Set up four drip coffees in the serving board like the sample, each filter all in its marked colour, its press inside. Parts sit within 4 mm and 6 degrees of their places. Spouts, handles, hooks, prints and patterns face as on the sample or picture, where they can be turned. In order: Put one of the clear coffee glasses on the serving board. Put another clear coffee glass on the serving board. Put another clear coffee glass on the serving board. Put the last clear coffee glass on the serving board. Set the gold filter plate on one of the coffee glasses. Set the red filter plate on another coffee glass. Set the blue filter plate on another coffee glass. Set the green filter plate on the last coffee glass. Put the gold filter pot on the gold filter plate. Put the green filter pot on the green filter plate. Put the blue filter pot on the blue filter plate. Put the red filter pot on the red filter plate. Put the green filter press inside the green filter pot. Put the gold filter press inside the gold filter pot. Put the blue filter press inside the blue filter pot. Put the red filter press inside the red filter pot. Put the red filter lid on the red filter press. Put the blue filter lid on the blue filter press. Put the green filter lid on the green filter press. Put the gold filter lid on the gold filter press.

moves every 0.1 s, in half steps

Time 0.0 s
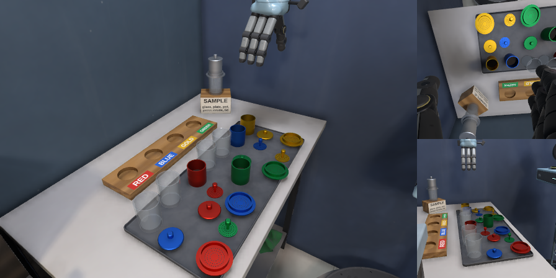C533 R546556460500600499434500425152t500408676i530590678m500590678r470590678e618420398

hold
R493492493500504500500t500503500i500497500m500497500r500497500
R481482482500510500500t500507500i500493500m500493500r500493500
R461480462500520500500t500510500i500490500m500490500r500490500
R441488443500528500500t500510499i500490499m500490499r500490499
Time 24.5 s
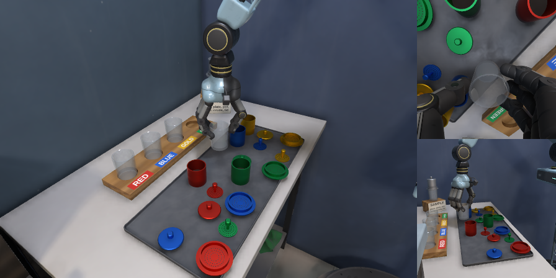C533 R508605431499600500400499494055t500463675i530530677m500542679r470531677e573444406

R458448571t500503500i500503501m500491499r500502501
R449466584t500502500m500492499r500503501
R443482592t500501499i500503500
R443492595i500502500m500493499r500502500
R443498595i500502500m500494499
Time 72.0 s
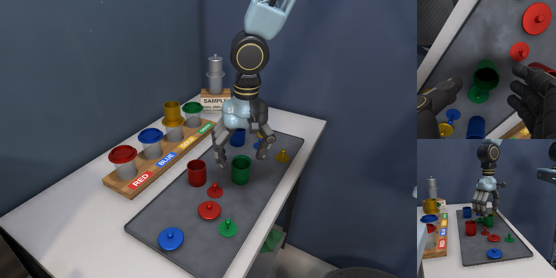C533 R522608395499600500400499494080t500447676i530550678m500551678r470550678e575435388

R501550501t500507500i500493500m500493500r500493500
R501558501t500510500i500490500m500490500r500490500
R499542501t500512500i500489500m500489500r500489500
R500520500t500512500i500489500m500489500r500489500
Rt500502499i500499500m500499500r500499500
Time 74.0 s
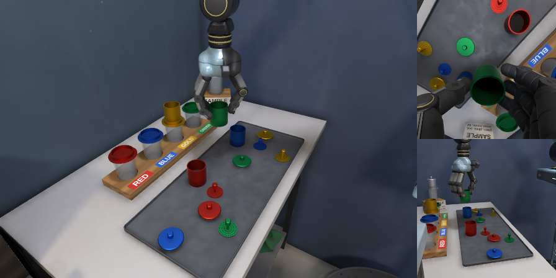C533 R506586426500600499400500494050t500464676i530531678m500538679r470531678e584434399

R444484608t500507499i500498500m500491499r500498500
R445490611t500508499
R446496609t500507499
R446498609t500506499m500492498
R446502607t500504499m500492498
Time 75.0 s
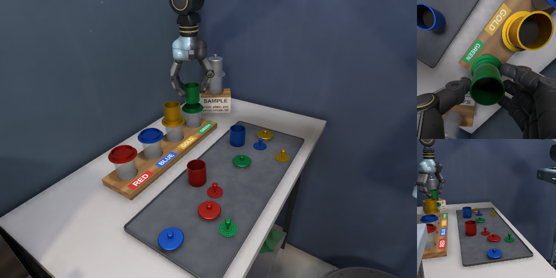C533 R485588468500600499400500494050t500463676i530530677m500537679r470531678e571458422

hold
R500500500
hold
hold
R501506499
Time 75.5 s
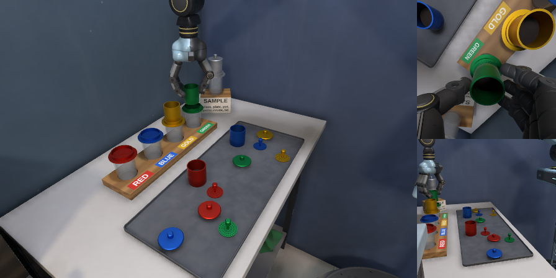C533 R484590469499600499400499494050t500463676i530530677m500537679r470531678e571458422

R503512500501500501500
R503522500
R500524500
R500522500
R500516500
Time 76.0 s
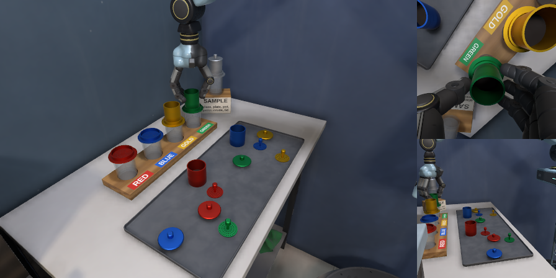C533 R485595469499600500400499494050t500463676i530530677m500537679r470531678e570460422

hold
R500502500
hold
R500500500
hold
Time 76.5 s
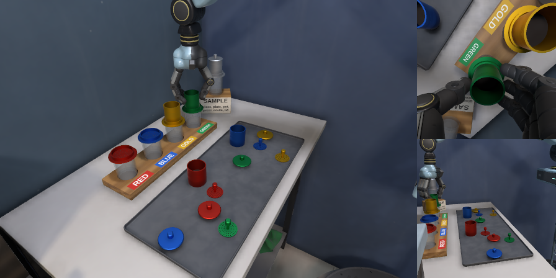C533 R485596468499600500400499494050t500463676i530530677m500537679r470531678e569461423

Rt500502499m500496499
R500502500t500501500m500499500
Rt500499500i500501500m500501500r500501500
hold
Rt500499500i500502500m500501500r500502500
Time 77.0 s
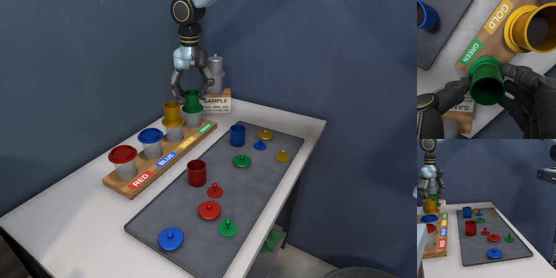C533 R485596468499600500400499494052t500462676i530531678m500538679r470531678e569461423

Rt500498500i500502500m500501500r500502500
R500490500t500494500i500506500m500505500r500506500
R500470500t500491500i500510500m500508500r500511500
R508444494t500490500i500513500m500510499r500513500
R522424486t500489500i500513500m500510499r500513500
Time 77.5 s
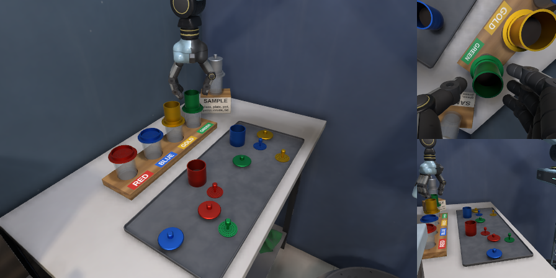C533 R485589468499600500400499494070t500453676i530543678m500547678r470544678e571458421

R545426471i500510500r500509500
R569444455499500499500m500503500
R587472443m500500501
R594494438m500499500
R596514437
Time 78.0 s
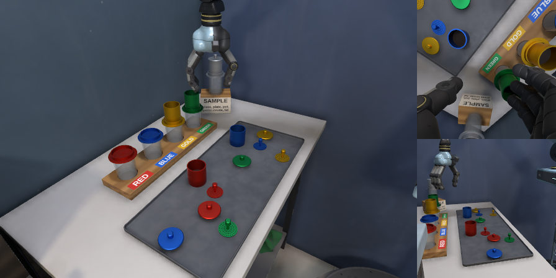C533 R504580456498600500400498494080t500447676i530551678m500551678r470550678e584441412

R593532440
R584552445
R572572453
R553588463
R535594476
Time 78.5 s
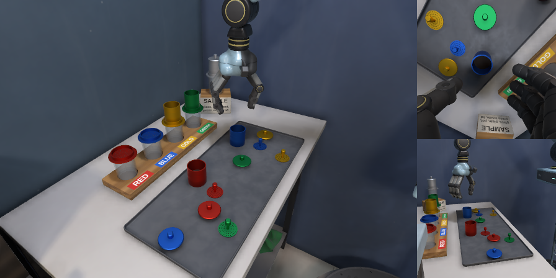C533 R521593444499600500400499494080t500447676i530551678m500551678r470550678e589436409

R521584487
R510566496
R504542499
R501520499
hold
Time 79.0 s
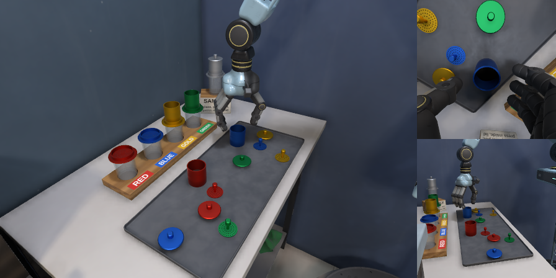C533 R524608443499600499400499494080t500447676i530551678m500551678r470550678e583443414

hold
hold
R500526500t500502500i500498500m500498500r500498500
R499550499t500505500i500495500m500495500r500495500
R499558499t500509500i500491500m500491500r500491500
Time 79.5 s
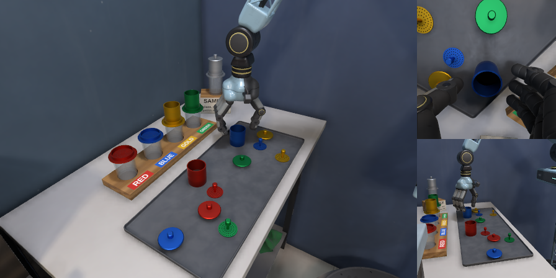C533 R524614442499600499400499494074t500450676i530548678m500548678r470547678e580446415

R499542501t500511500i500489500m500489500r500489500
R501522501t500512500i500489500m500489500r500489500
Rt500503500i500499500m500499500r500499500
Rt500504499i500498500m500498500r500498500
Rt500502500
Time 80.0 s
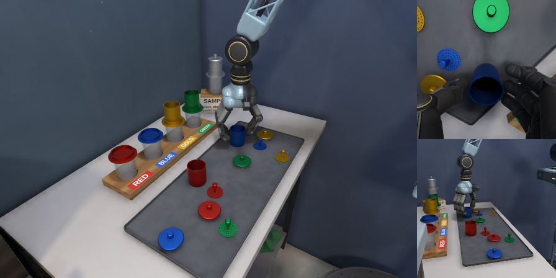C533 R524618443499600500400499494055t500460676i530539678m500539678r470538678e577449417

Rt500505500i500496500m500495500r500495500
R501496499t500505500i500496500m500495500r500495500
R501478499t500501500i500496500m500499500
R499452499t500503499i500499500m500498499r500499500
R490422499t500508498i500498500m500495499r500498499
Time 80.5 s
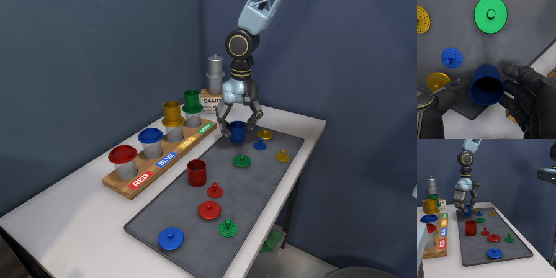C533 R524612442499600500400499494051t500463676i530534678m500537678r470533678e579446416

R480402495t500513497i500496499m500492498r500495499
R463392489m500491498
R448394485t500512497i500496499m500489498r500496499
R428406480t500509498
R412420475t500507499m500489499r500499500
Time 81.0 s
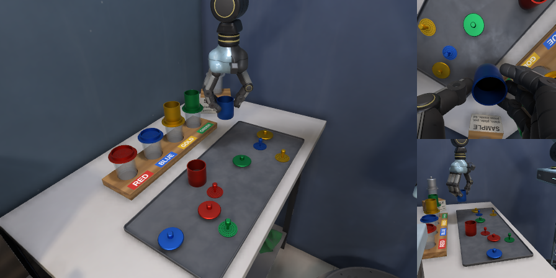C533 R512587439499600500400499494049t500467675i530529677m500539678r470528677e586436406

R398438470t500505500i500500501m500490499r500501501
R392452467t500504500i500501501
R387468464t500503499m500491498r500502500
R385476466t500503499i500502500m500492499r500502500
R382486466t500502499i500502500m500493499
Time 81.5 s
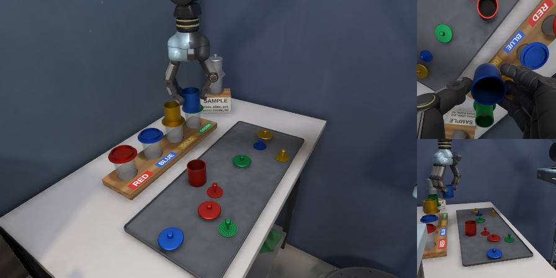C533 R484577431500600499400500494050t500465676i530531678m500538679r470530677e576440401

R382494466i500502500
R382506466m500492498
R387520467t500505499
R406540473t500506499i500499500m500491499r500499500
R432554481t500507499m500492499
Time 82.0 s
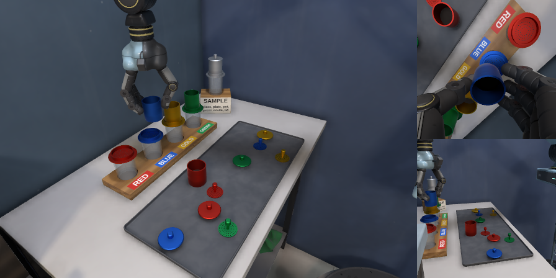C533 R457582423500600499400500494050t500464676i530532678m500538679r470530677e557455399

R465552490
R486542497i500499500m500491498
R497522500t500505499m500492499
Rm500493499
Rt500504499i500501500r500501500
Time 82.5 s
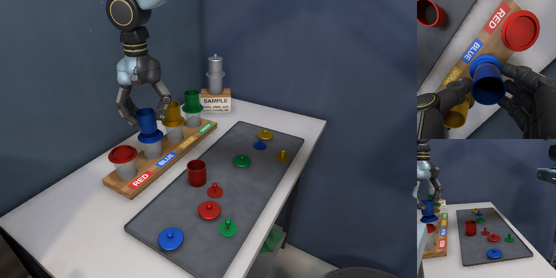C533 R454590422500600500400500494050t500465676i530531678m500538679r470530677e552462399

Rt500503499
hold
R504504501499500501500
R506508503499500504500t500504499m500492498
R506516503497500506500t500505499
